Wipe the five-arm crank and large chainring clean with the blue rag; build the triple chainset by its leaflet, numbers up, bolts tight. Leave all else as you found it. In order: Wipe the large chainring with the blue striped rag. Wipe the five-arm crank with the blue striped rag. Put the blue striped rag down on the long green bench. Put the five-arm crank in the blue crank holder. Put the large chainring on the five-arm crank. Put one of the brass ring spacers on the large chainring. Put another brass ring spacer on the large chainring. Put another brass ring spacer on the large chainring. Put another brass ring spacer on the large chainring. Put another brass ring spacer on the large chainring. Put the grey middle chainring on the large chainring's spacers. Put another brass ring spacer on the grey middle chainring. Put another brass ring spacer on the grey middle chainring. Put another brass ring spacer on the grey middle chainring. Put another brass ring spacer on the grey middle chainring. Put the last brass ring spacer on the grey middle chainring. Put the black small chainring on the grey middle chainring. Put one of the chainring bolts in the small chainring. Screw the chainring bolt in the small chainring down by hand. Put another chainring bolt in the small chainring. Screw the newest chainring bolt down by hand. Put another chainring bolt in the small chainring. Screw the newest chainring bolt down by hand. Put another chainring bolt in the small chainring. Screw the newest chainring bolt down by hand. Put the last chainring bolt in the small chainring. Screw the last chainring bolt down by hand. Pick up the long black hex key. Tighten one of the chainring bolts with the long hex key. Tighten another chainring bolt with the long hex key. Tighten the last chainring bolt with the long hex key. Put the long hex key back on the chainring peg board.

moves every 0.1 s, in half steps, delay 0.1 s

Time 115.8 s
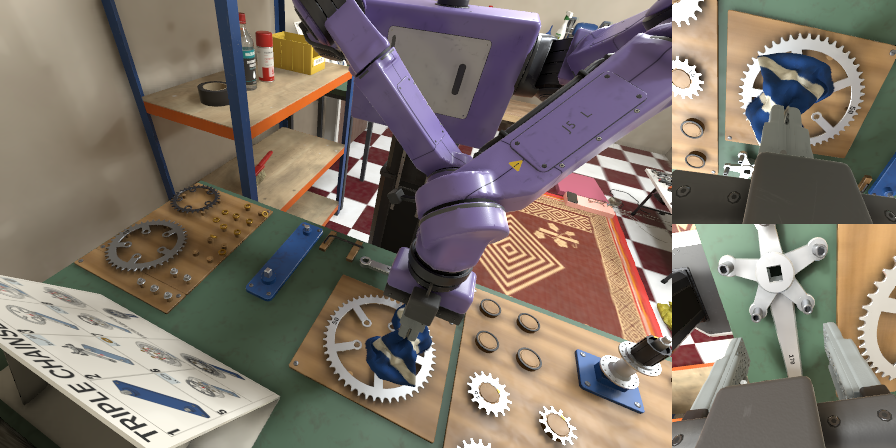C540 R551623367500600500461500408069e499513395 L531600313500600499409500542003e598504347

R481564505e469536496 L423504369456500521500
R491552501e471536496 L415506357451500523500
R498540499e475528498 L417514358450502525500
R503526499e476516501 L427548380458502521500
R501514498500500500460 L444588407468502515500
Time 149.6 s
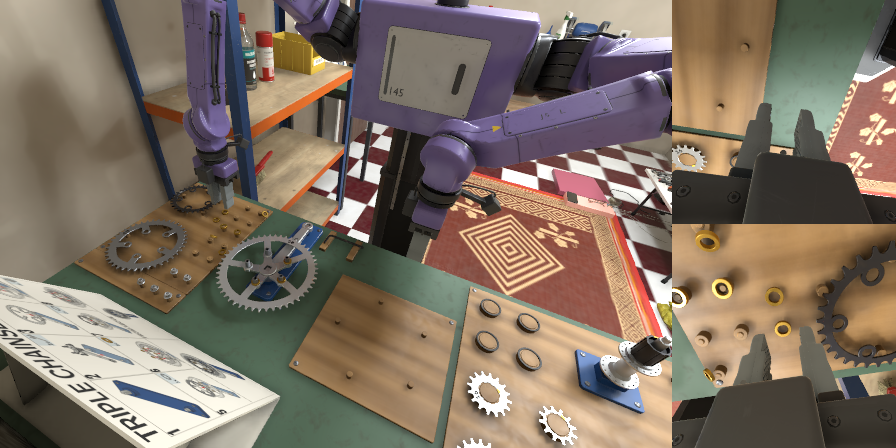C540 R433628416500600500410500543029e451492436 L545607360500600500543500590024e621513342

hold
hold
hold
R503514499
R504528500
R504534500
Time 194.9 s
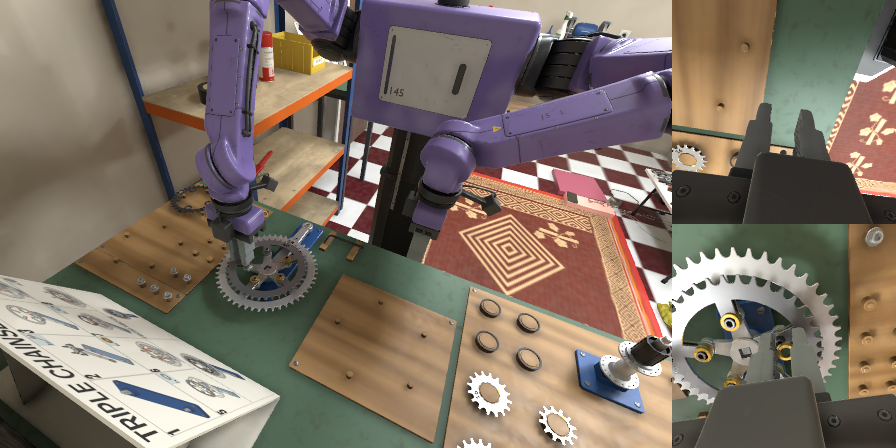C540 R459620362500600500410500543017e471498411 L545607360500600500543500590024e621513342

hold
hold
R503508499
R501514498
R501520498
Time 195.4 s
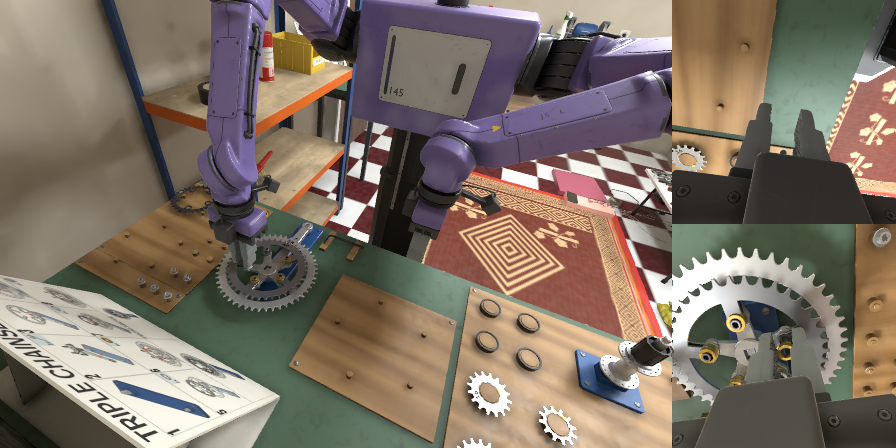C540 R460621362500600500410500543017e471498410 L545607360500600500543500590024e621513342

R501520498
hold
R503506499500500500510
R503502499500500500508
hold
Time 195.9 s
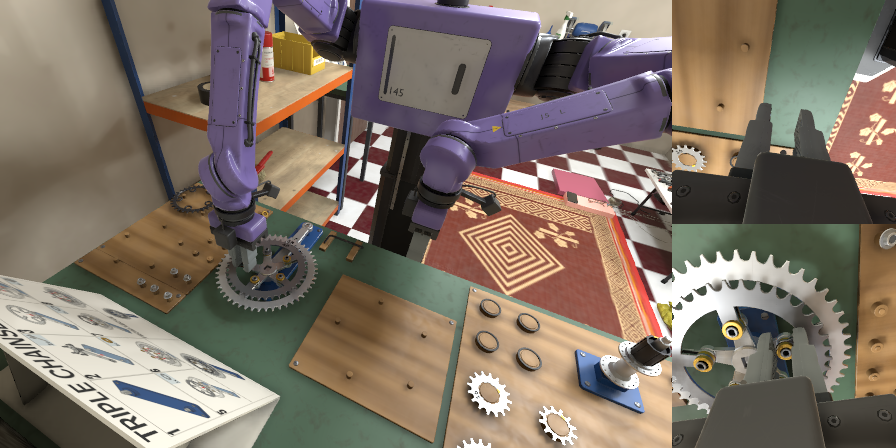C540 R459624362500600500410500543026e471500409 L545607360500600500543500590024e621513342

hold
R501498503
R504486517502496501500
R508474538506488502500
R511474566517464507500e492466529
R514484591528440512505e500472522
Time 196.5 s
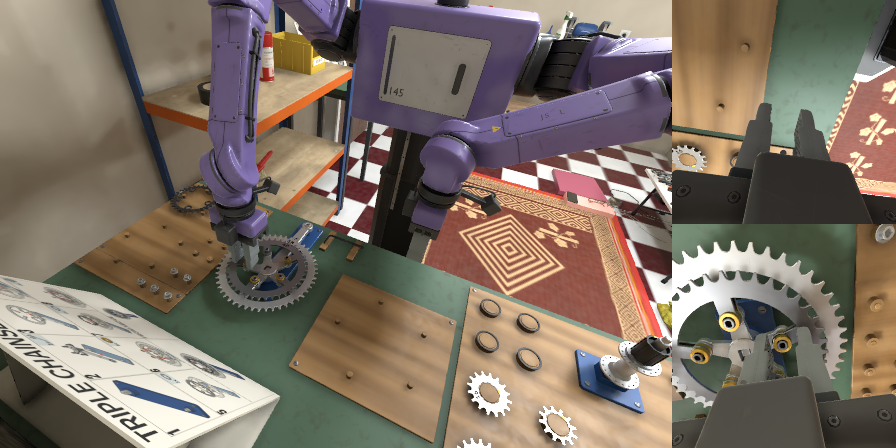C540 R460622364500600501409499541025e471498410 L545607360500600500543500591024e621513342

R513494603538420514500
R511498607541414515500
R509498606543412516500
R509498606543412516500
R510496604543412516500
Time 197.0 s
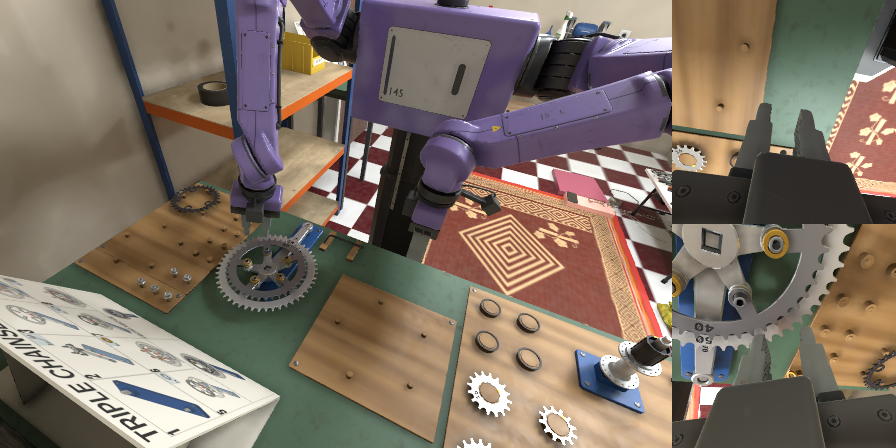C540 R462620385484597521402487487030e478492411 L545607360500600500543500591024e621513342

R511498602543412516500
R510500600543412516500e564502482
R508508595543414516500e542514479
R506528572538422514500e511540470
R504550547530436511500e494564458
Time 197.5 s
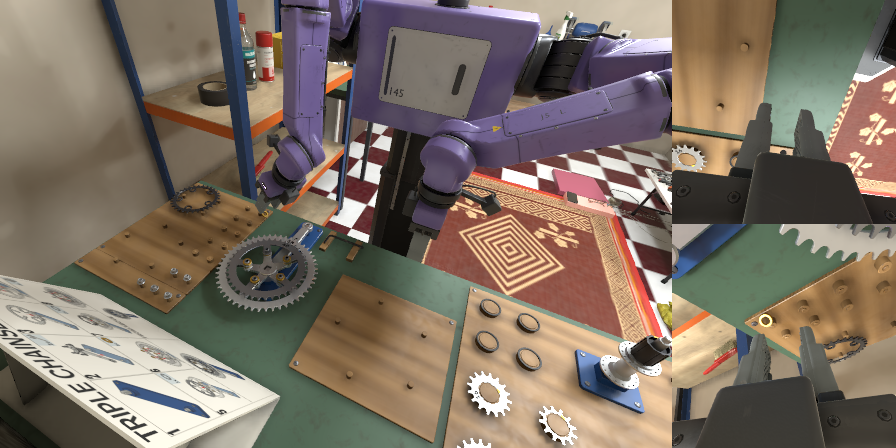C540 R463619407456585530433491426030e493491407 L545607360500600500543500591024e621513342

R502546520519460506500e491558466
R502528505509480504500e491534481
hold
hold
hold
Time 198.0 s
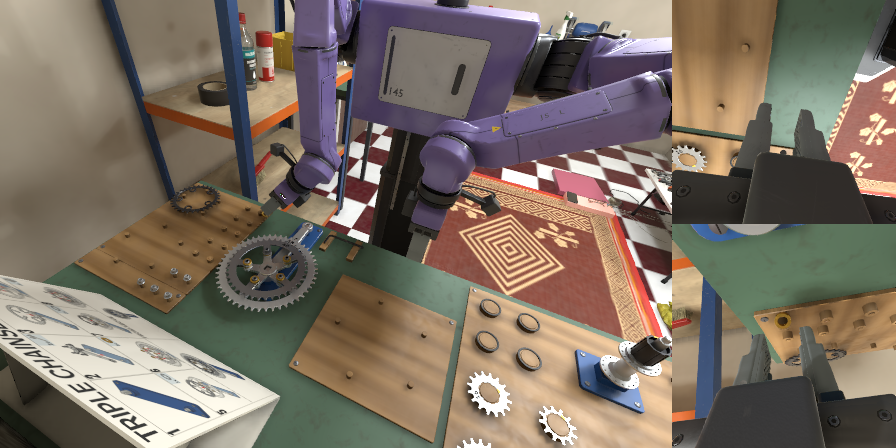C540 R464626414443578526459500409030e494499402 L545607360500600500543500590024e621513342

R492514503502502505497e477522492
R482528506502502510500e467540486
R477534508504502510500e459548485
R479530508e461540490
R484522506e460530496
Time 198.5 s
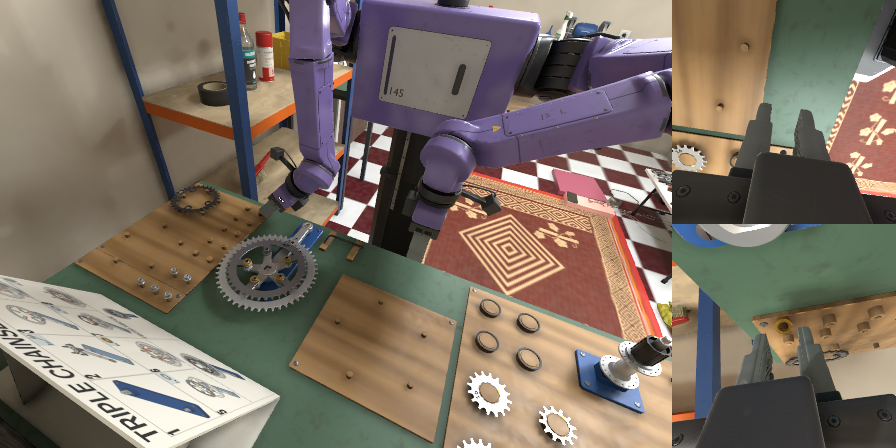C540 R461629415440575527458500409027e491504400 L545607360500600500543500590024e621513342

R489516506e461522501
R495510502499500502500e469514502
R498506499499500502473
hold
hold
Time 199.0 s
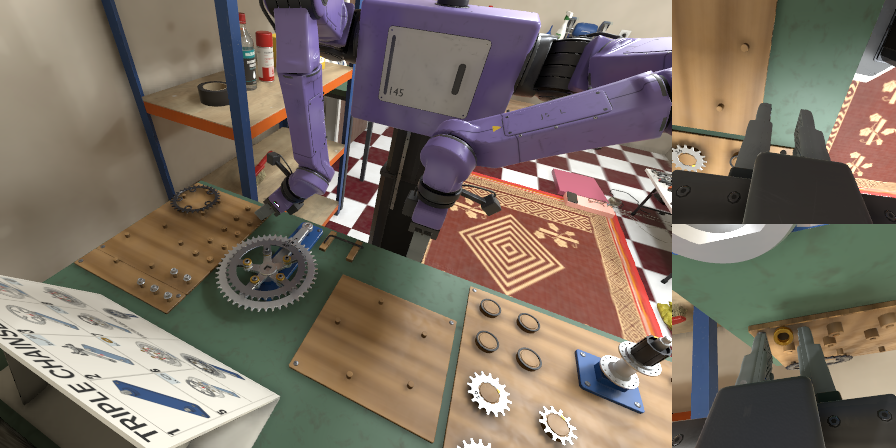C540 R458633416439574528458499409027e486508399 L545607360500600500543500591024e621513342

hold
R503498497
R509482495
R515462491499504497500
R518436488487522490500
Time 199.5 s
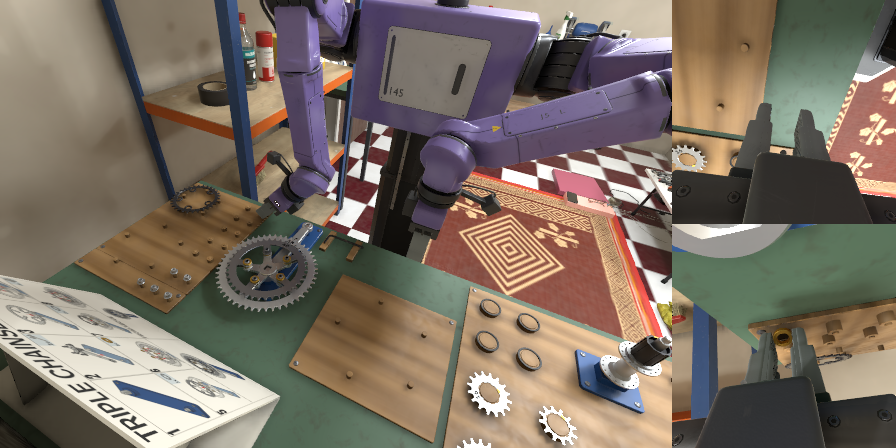C540 R459631416439574528458499409017e486508399 L545607360500600500543500590024e621513342

R520424483474542480500
R523438451461560470500e402412597
R525462415456570466500e388448594
R526488383453574463500
R525500369453574463500
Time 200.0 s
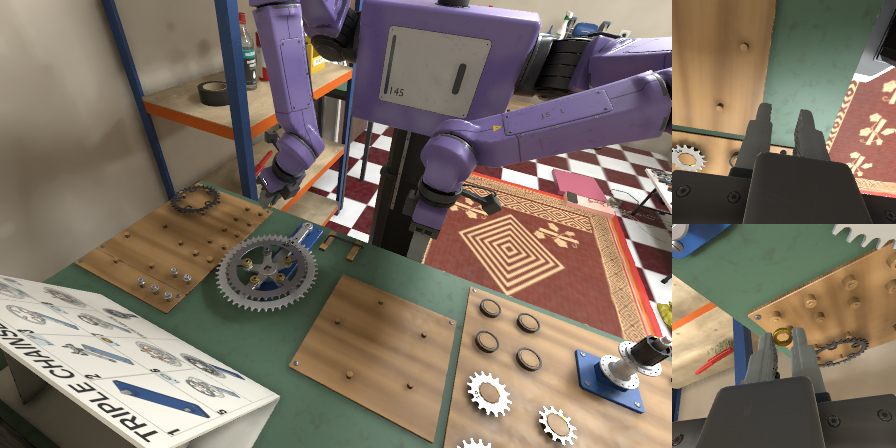C540 R463619407463589527428491431017e476491413 L545607361500600500543500590024e621513342

R526506363452574464500
R522506366454570465500
R520508382461558470500e434536528
R513510403468544478500e448536519
R508510440481526488500
